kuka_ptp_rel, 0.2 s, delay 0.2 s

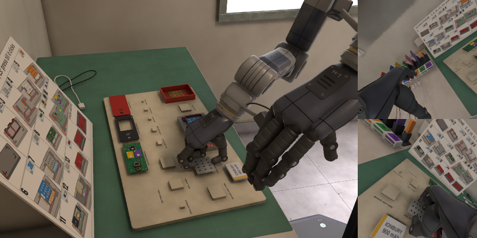R joints 7 22 -49 88 -9 -76 45, 494 -19 813, -2 -1 -100, 100 -1 -2, 22, tips 16 21 106, 17 72 108, 6 44 69, -10 41 61, -21 40 55. L joints 26 40 -15 114 18 -115 2, 477 261 1049, 0 0 -100, -100 0 0, 96, tips 15 12 123, 21 -106 124, 4 -106 125, -13 -107 122, -28 -104 102. Torso joints 605. Base. Camera 720 571 1350, -23 -81 -54, -96 27 0

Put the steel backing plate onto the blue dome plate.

R: PTP_REL {A1 3.70, A2 -2.53, A3 0.54, A4 4.98, A5 -0.24, A6 -1.02, A7 -4.22}
R: GRIP(19.6)
